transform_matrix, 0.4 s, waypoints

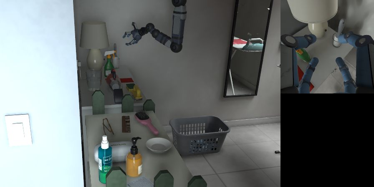R 322 -321 1181, 61 -62 -50, -75 -24 -61, 68, tips 0 -42 147, 41 0 147, 0 42 147, -42 0 146. Base. Camera 749 2159 1668, -20 -91 -36, -98 21 2
matrix: -0.262 -0.751 0.607 0.322 -0.745 -0.242 -0.622 -0.321 0.613 -0.615 -0.496 1.181; gripper: 0.068; thumb: 0.000 -0.042 0.147; index: 0.041 0.000 0.147; middle: 0.000 0.042 0.147; ring: -0.042 0.000 0.146
base: 0.000 0.000 0.000

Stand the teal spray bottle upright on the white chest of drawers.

matrix: -0.263 -0.751 0.606 0.322 -0.745 -0.242 -0.622 -0.321 0.614 -0.615 -0.496 1.181; index: 0.043 0.000 0.146
base: 0.000 0.080 0.001
